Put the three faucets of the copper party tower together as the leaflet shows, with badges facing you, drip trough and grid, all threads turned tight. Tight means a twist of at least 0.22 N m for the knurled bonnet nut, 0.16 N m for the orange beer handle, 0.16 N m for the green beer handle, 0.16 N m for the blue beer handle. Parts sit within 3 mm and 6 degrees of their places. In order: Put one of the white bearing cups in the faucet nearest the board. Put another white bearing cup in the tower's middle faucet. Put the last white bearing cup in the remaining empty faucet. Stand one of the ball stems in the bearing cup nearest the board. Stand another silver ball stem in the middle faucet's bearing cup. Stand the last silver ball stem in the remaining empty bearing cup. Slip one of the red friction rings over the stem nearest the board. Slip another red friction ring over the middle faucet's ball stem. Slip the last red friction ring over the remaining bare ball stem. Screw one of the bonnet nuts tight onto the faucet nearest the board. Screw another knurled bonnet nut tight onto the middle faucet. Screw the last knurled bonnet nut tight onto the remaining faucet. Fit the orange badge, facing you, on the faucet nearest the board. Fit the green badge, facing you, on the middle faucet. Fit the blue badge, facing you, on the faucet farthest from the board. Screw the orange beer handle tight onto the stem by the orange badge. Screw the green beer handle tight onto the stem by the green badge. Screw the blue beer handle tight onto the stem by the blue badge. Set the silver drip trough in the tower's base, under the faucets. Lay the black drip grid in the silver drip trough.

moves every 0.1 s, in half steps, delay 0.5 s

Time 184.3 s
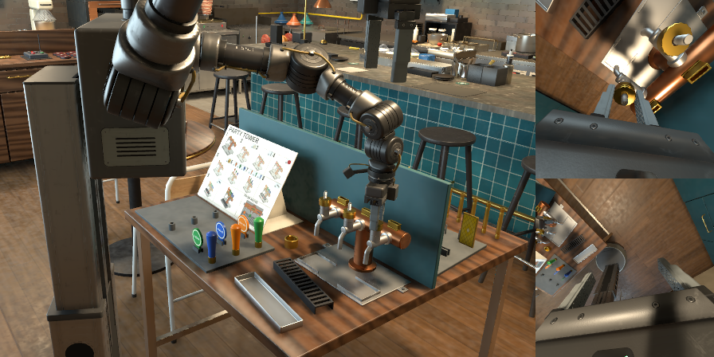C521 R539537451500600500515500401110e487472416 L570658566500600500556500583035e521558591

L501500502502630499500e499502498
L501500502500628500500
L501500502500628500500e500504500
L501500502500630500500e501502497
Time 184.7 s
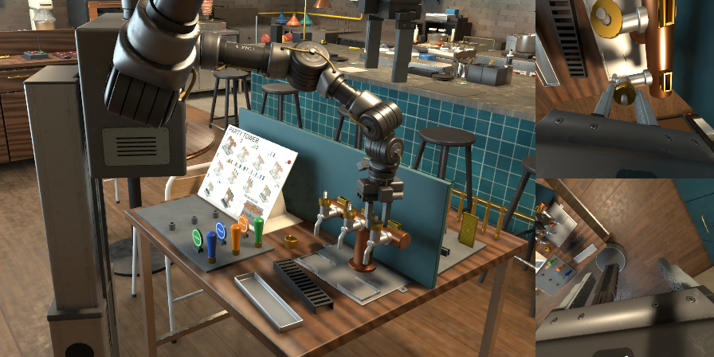C521 R540537452500600500515500401110e488472416 L570658566500600500600500509035e521557591

L501500502500630500500e500504500
L500500500500630500500e499498498
L500500500500628500500e498502501
L500500500500630500500e498500501
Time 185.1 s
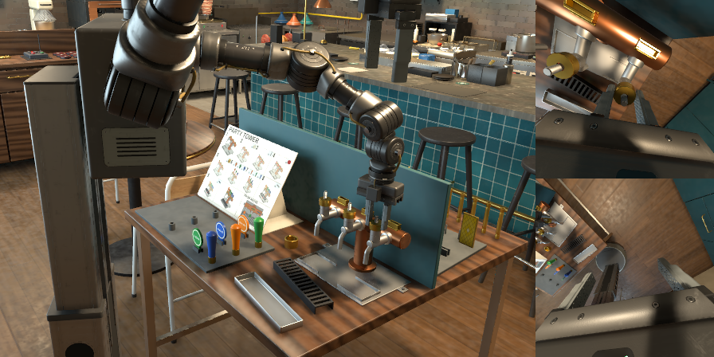C521 R540537451500600500515500401110e488472416 L570658566500600500570500429035e521557590

L500500500500630500500e500500500
L500500500500630500500e498498501
L500500500500630500500e500500500
L500502500500620500510
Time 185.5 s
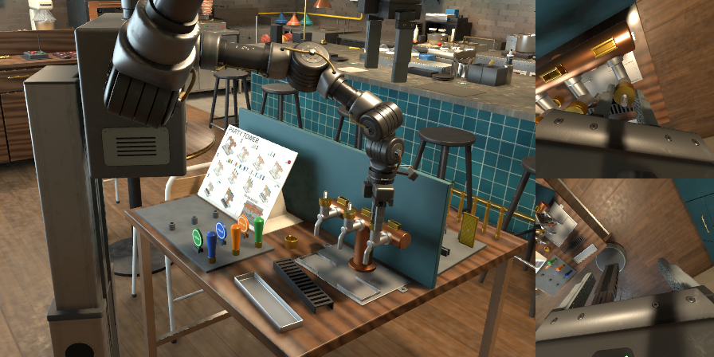C521 R539537451500600500515500401110e488472416 L570658566500600500499500400035e521557590

L500502500500580500507e499496498
L500500500500536500500
L500500500
L500500500500492500500
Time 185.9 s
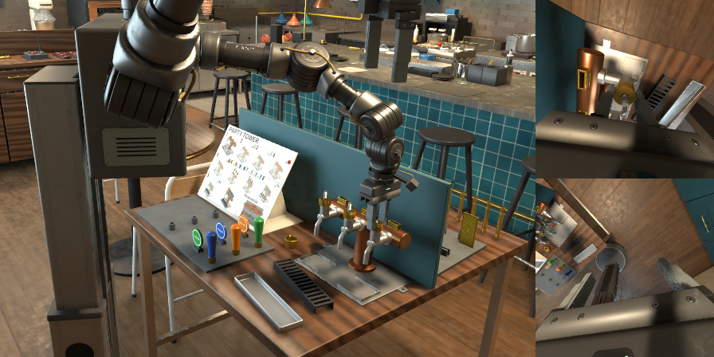C521 R539537452500600500515500401110e488472416 L570658566500600500415500447035e521557590

L500500500500450500500
L500500500500404500500
L501500502500376500500
L501500502500370500500
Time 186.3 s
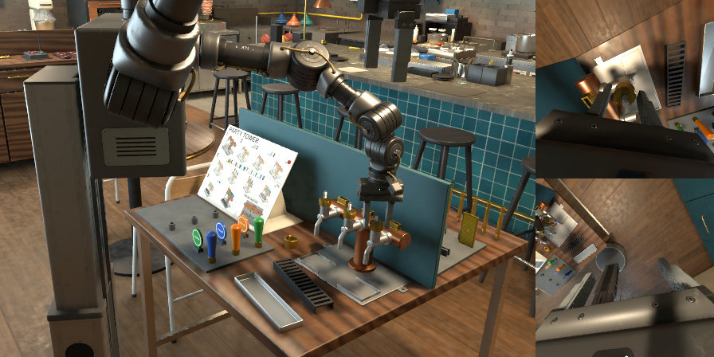C521 R539537452500600500515500401110e488472416 L570658566500600500400500502041e521557590

L501500502500370500500
L498500501500372500500
L498500501500370500500
L498500501500372500500
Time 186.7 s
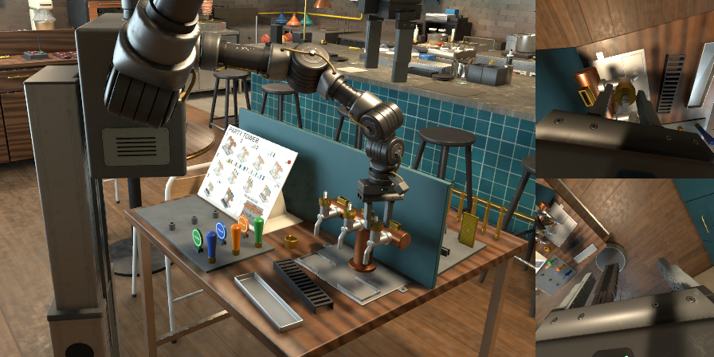C521 R539537452500600500515500401110e488472416 L570658566500600500404500471042e521559590

L500500500500372500500
L500500500500372500500
L500500500500370500500
L498500501500370500500
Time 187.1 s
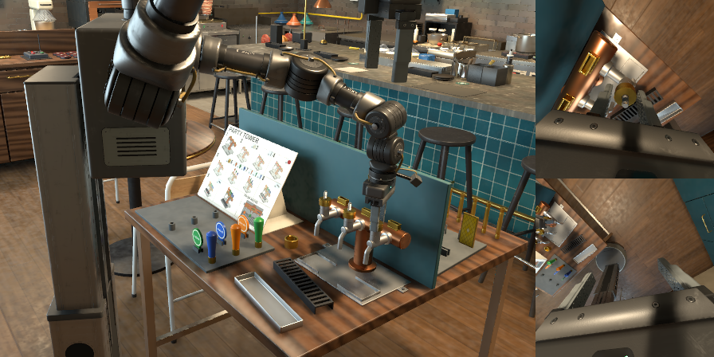C521 R540537452500600500515500401110e488472416 L570658566500600500463500407042e520564591

L498500501500372500500
L498500501500372500500
L498500501500372500500
L498500501500370500500
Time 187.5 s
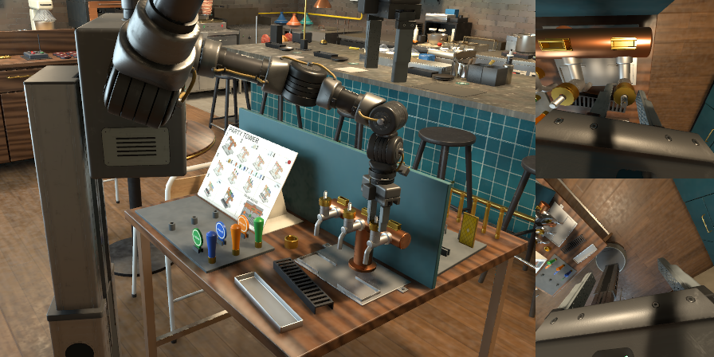C521 R539537452500600500515500401110e488472416 L570658566500600500548500412042e519568591

L500500500500372500500
L500500500500372500500
L500500500500370500500
L500500500500370500500
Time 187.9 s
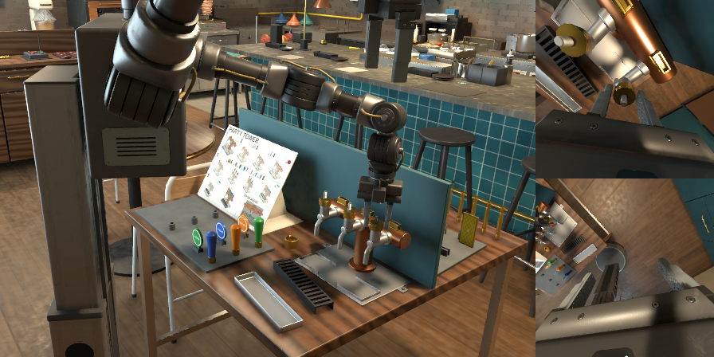C521 R540537452500600500515500401110e488472416 L570658566500600500598500483042e518572591

L499500498500372500500
L497500499500380500481
L499498498500420500500
L500500500500466500500
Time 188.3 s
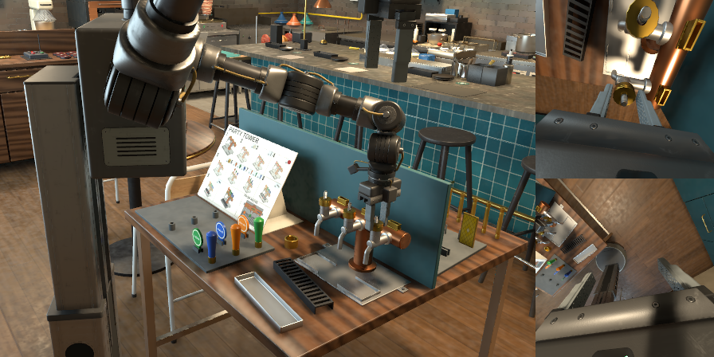C521 R540537452500600500515500401110e488472416 L570658566500600500575500566042e518575591

L500500500
L500500500500508500500
L501500502500550500500
L501500502500596500500
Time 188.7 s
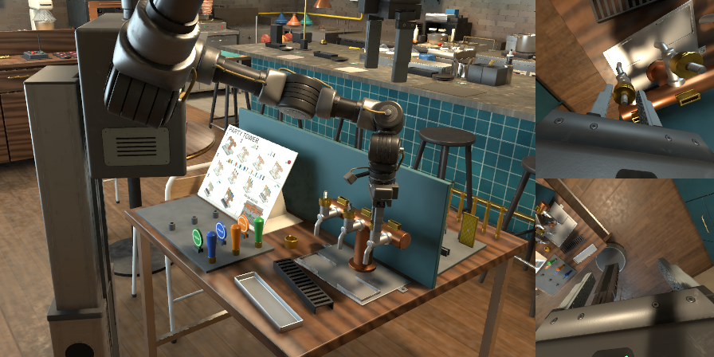C521 R540537452500600500515500401110e488472416 L570658566500600500497500600042e517577590

L501500502500624500500
L501500502500630500500
L501500502500630500500
L501500502500628500500
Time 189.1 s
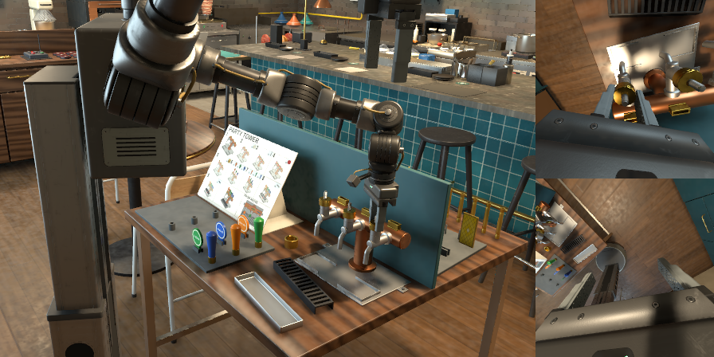C521 R539537452500600500515500401110e488472416 L570658566500600500482500598035e517577590

L501500502500630500500
L501500502500630500500
L501500502500630500500
L501500502500628500500
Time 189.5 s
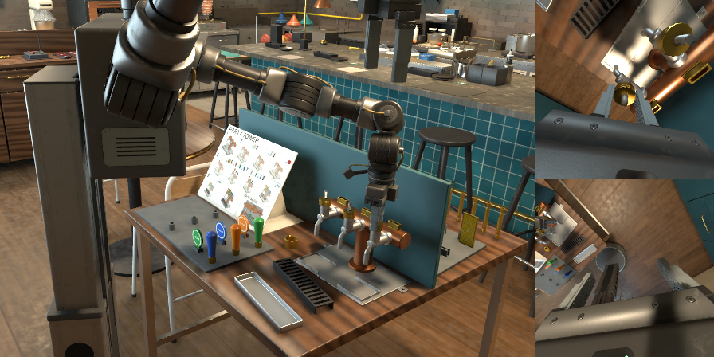C521 R539537451500600500515500401110e488472416 L570658566500600500555500583034e517576590

L501500502500630500500e506480500
L503500501500628500500
L503500501502630499500
L503500501502628499500
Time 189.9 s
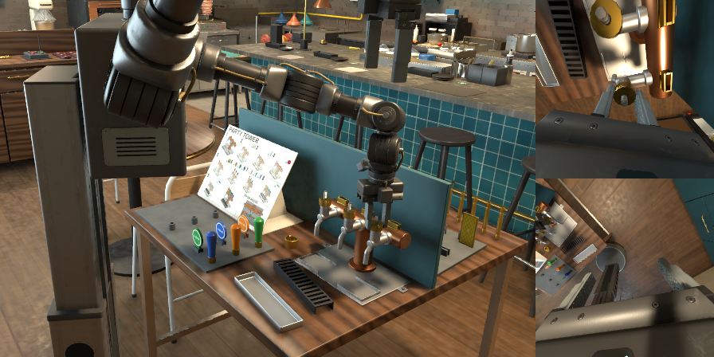C521 R539537452500600500515500401110e488472416 L570658566500600500600500509034e518573591

L503500501502630499500
L503500501502630499500
L503500501502628499500
L502500499500630500500
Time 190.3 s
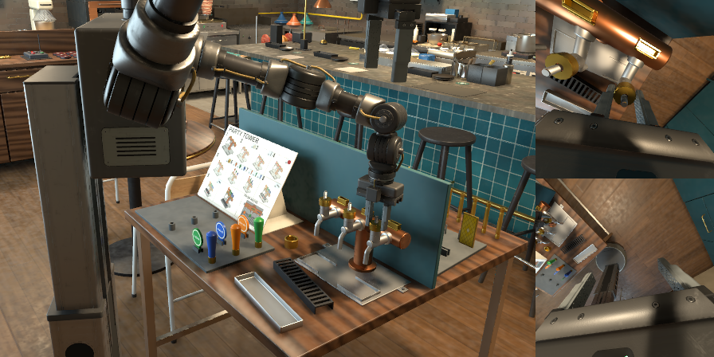C521 R539537451500600500515500401110e488472416 L570658566500600500569500428034e519570591

L502500499500630500500
L502500499500630500500
L500500500499630498500
L500500500499620498510
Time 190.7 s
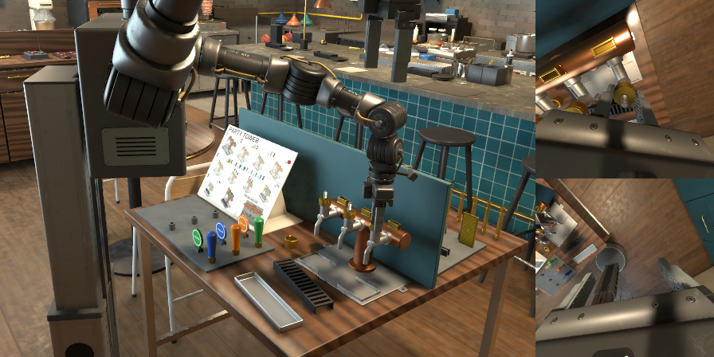C521 R539537452500600500515500401110e488472416 L570658566500600500488500401034e520566591

L500500500500580500507
hold
hold
L500498500499500498500
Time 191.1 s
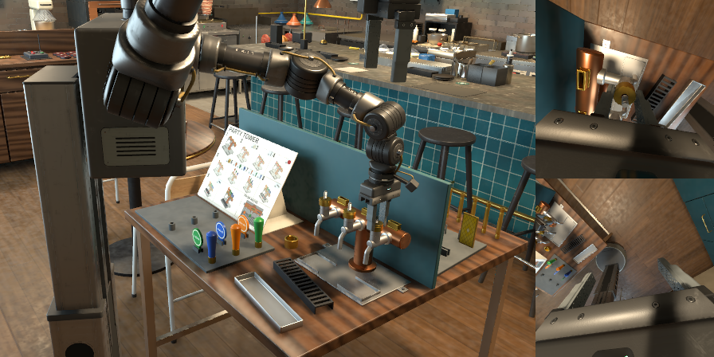C521 R539537452500600500515500401110e488472416 L570658566500600500415500447034e521562590

hold
hold
hold
L502500499500450500500
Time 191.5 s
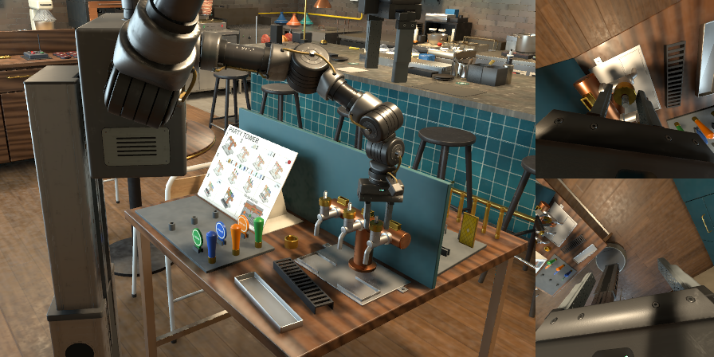C521 R540537452500600500515500401110e488472416 L570658566499600500400499502041e521558590

L502500499500400500500
L500502500500372500500
L499500503500372500500
L499500503500372500500
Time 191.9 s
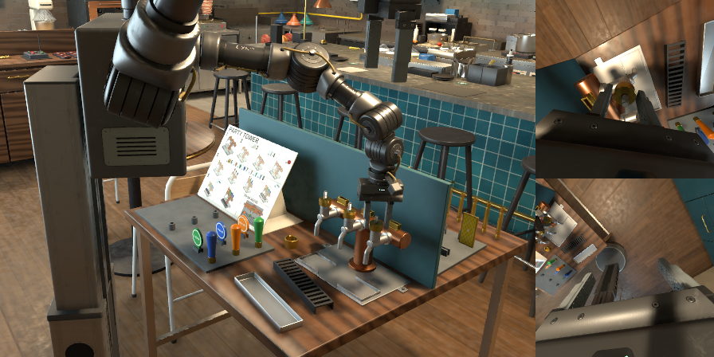C521 R539537452500600500515500401110e488472416 L570658566500600500400500502041e521558590

L501500502500370500500
L500502500500372500500
L500500500500372500500
L498500501500372500500
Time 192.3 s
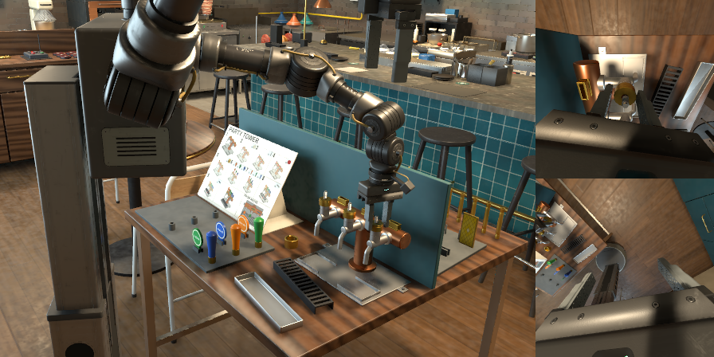C521 R540537452500600500515500401110e488472416 L570658566500600500413500451041e521561591

L498500501500372500500
L498500501500370500500
L500500500500370500500
L498500501500370500500
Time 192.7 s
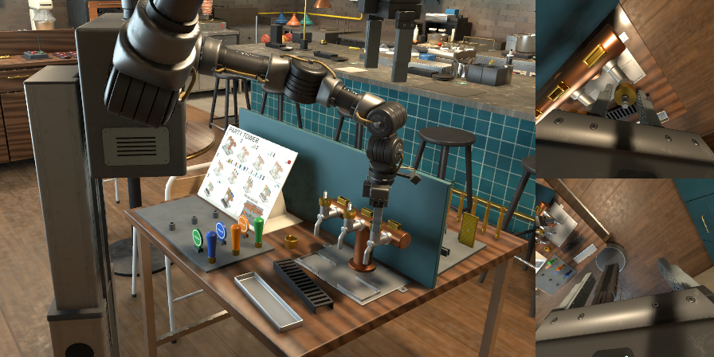C521 R539537452500600500515500401110e488472416 L570658566500600500484500401041e520566591

L498500501500372500500
L498500501500370500500
L500500500500372500500
L500500500500372500500
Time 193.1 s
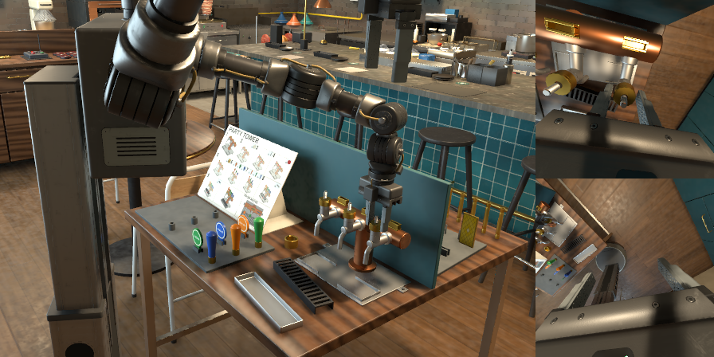C521 R540537452500600500515500401110e488472416 L570658566500600500566500425041e519570591

L497500499500372500500
L497498499500370500500
L500500500500370500500
L500500500499372498500
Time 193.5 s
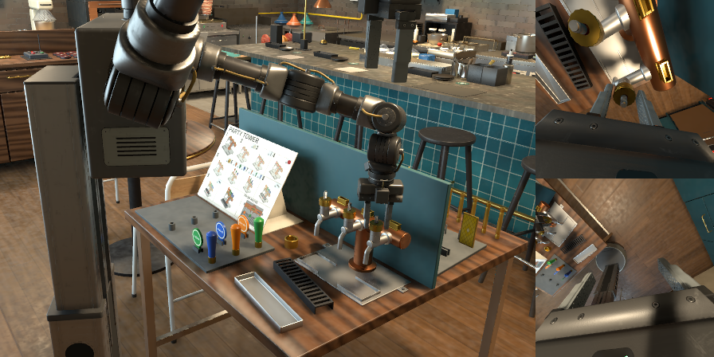C521 R540537452500600500515500401110e488472416 L570658566500600500600500505041e518573590

L499500498499378498482
L500500500500420500500
L500500500498466501500
L500498500500494500500
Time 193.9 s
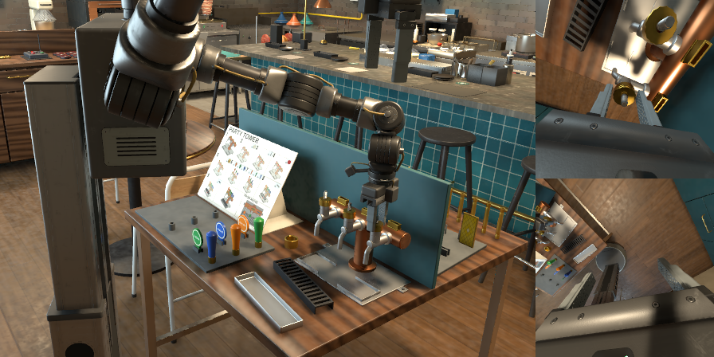C521 R540537452500600500515500401110e488472416 L570658566500600500567500574041e517576590

L500498500500508500500
L500498500500550500500
L501498502500596500500
L501500502500622500500
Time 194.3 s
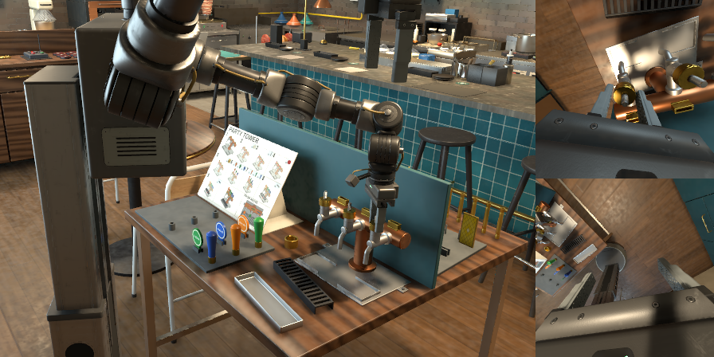C521 R540537452500600500515500401110e488472416 L570658566500600500485500599035e517578590

L501500502500628500500
L501500502500630500500
L501500502500630500500
L501498502500630500500
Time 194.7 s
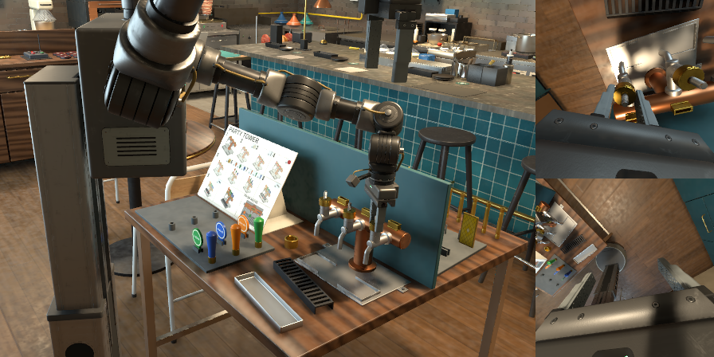C521 R540537452500600500515500401110e488472416 L570658566500600500494500600034e517577590

L501498502500630500500e506480504
L501498502500628500500
L503498501500630500500
L503498501502628499500
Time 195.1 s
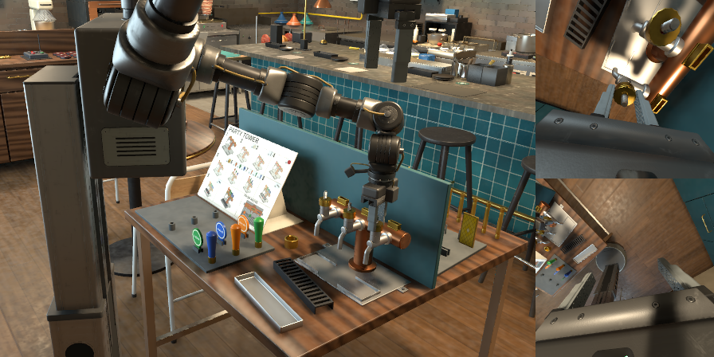C521 R539537451500600500515500401110e488472416 L570658566500600500564500577034e517576590

L503498501502630499500
L503498501500630500500
L503498501500630500500
L503498501500630500500
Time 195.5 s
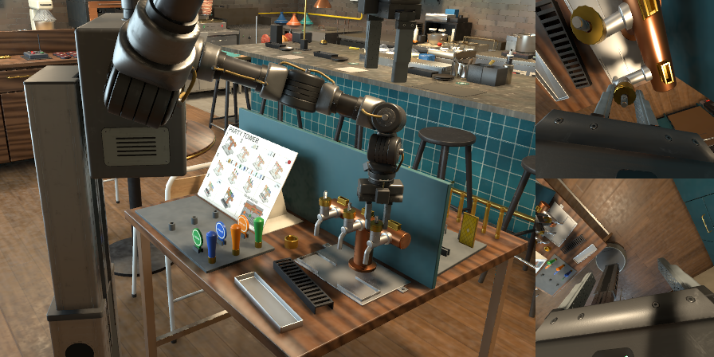C521 R539537452500600500515500401110e488472416 L570658566500600500599500487034e518572590

L503498501499630498500
L503498501499628498500
L503498501499630498500
L502498499499628498500
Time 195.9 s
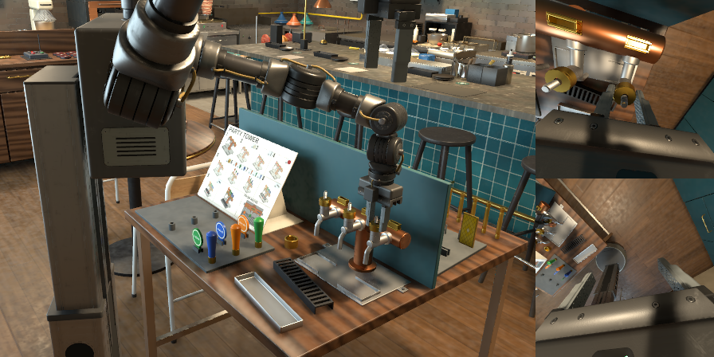C521 R539537452500600500515500401110e488472416 L570659566500600500561500421034e519569590

L502498499499628498500
L502498499499630498500
L502498499500622500510
L502498499500580500507
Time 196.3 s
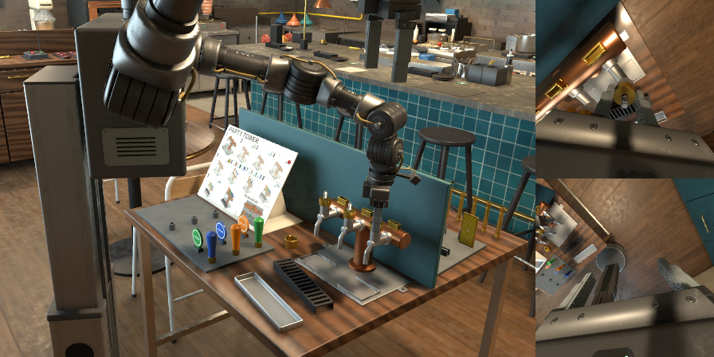C521 R539537451500600500515500401110e488472416 L570659566499600500466500406034e520566590

hold
L500498500500506500500
L500500500500492500500
L501500502500450500500
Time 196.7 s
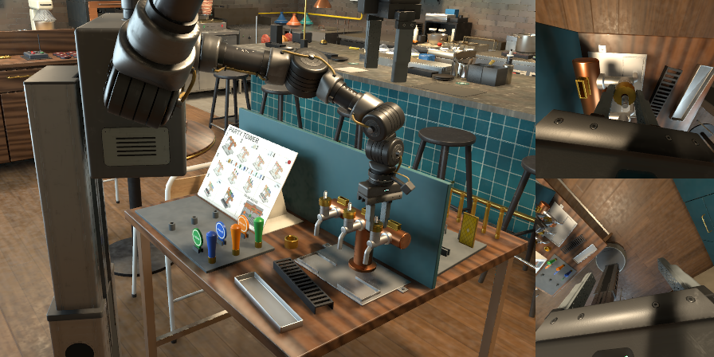C521 R539537452500600500515500401110e488472416 L570659566500600500405500467034e521560590

L500500500500404500500
L498502501500378500500
L500500500500370500500
L501500502500370500500
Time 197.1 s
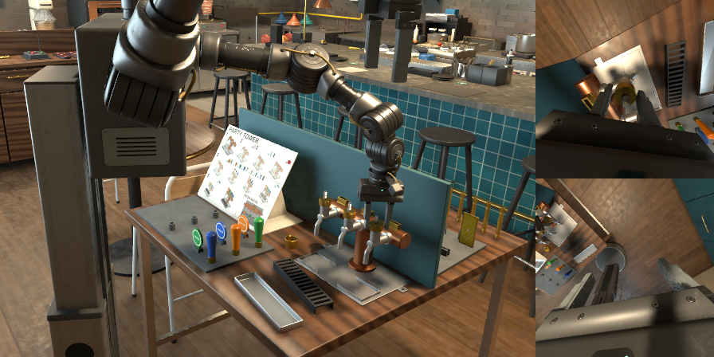C521 R540537452500600500515500401110e488472416 L570658566500600500400500502041e521558590

L501500502500370500500
L498502501500372500500
L500500500500372500500
L498500501500370500500
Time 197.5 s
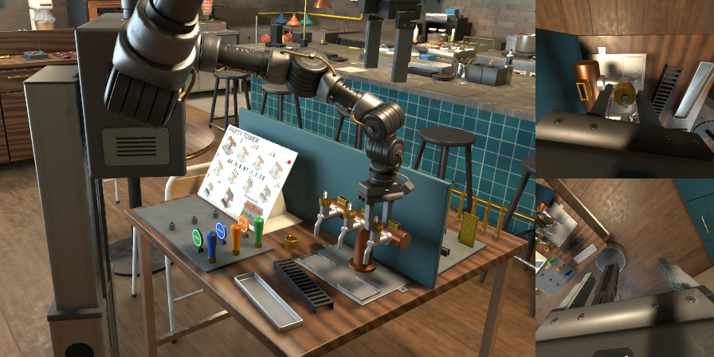C521 R539537452500600500515500401110e488472416 L570658566500600500413500451041e521561590

L498500501500370500500
L499500503500372500500
L501500502500372500500
L498500501501372502500
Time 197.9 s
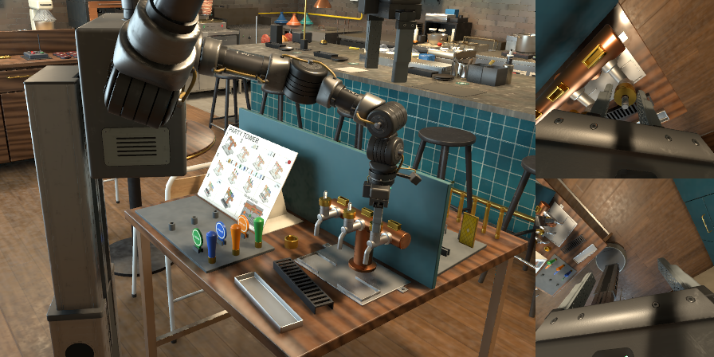C521 R540537452500600500515500401110e488472416 L570659566500600500484500401041e520566591

L499500498500372500500
L497500499500370500500
L498500501500370500500
L498500501500372500500
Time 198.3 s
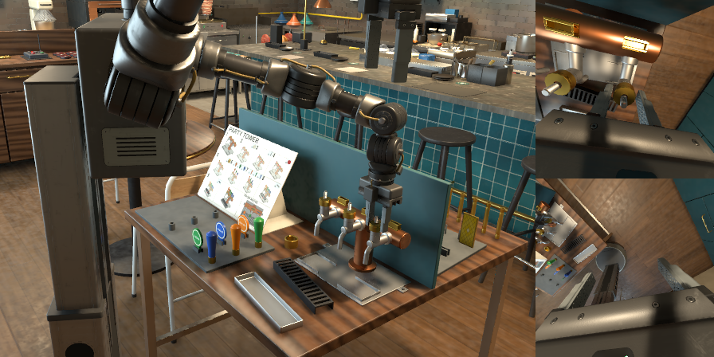C521 R540537452500600500515500401110e488472416 L570659566500600500567499426041e519570591

L500500500500372500500
L500498500500372500500
L499500498500370500500
L499500498500370500500
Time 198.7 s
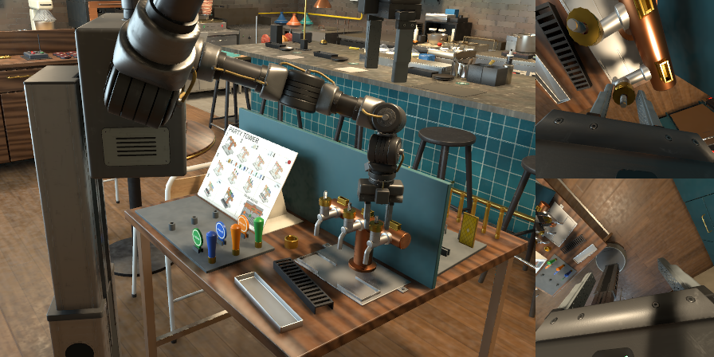C521 R540537452500600500515500401110e488472416 L570659566500600500600500494041e518573590

L499500498500378500482
L500500500500422500500
L498500501500468500500
hold
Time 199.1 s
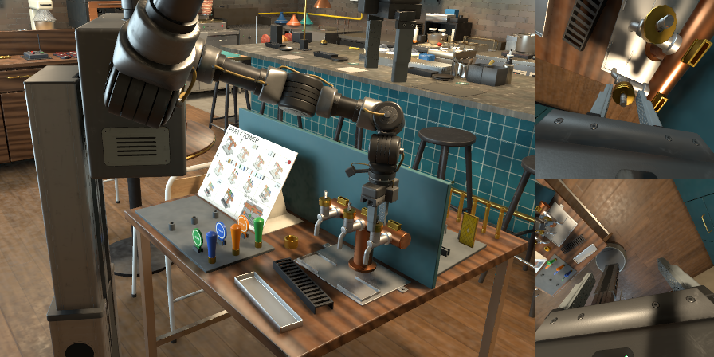C521 R540537452500600500515500401110e488472416 L570658566500600500559500581041e517576590

hold
hold
hold
hold
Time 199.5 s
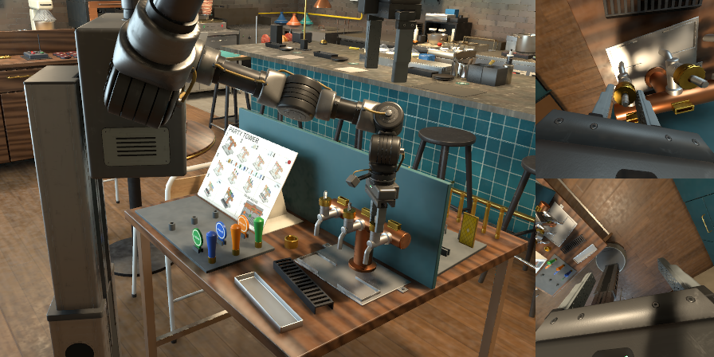C521 R540537452500600500515500401110e488472416 L570659566500600500485500599035e517577589

L500500500500548500500
L500500500500598500500
L501500502500626500500
L501500502500628500500
L501500502500628500500
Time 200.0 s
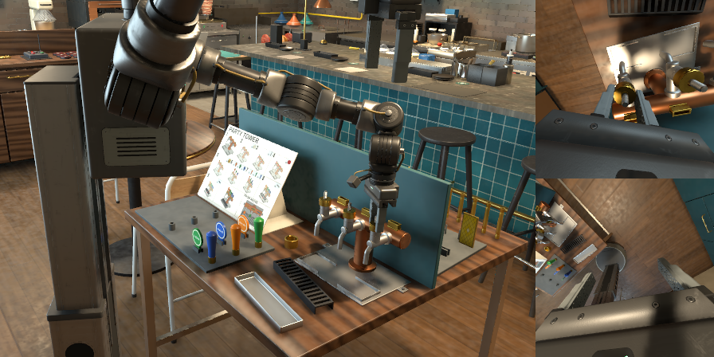C521 R540537452500600500515500401110e488472416 L570659566500600500483500598035e517578589

L501500502500626500500
L501500504500626500500
L501500504500628500500
L501500504500628500500e509478501
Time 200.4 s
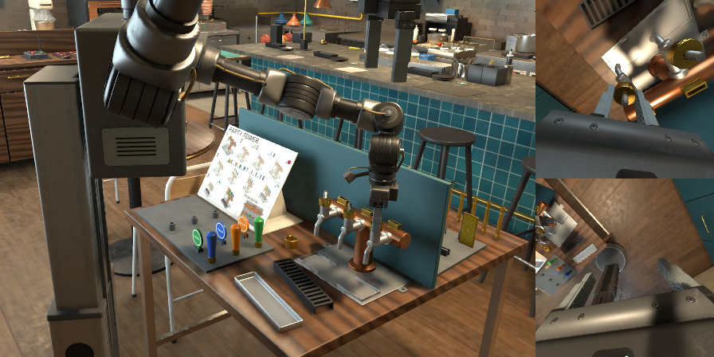C521 R539537452500600500515500401110e488472416 L570659566500600500535500594035e517577589

L503500503500626500500
L503500503500628500500
L503500503502628499500
L503500503502626499500
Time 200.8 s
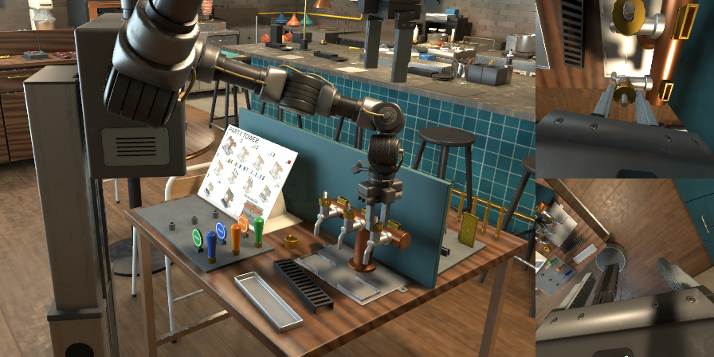C521 R539537451500600500515500401110e488472416 L570659566500600500594500534035e518575590

L503500503502626499500
L505500503502626499500
L504500501502626499500
L504500501501628497500
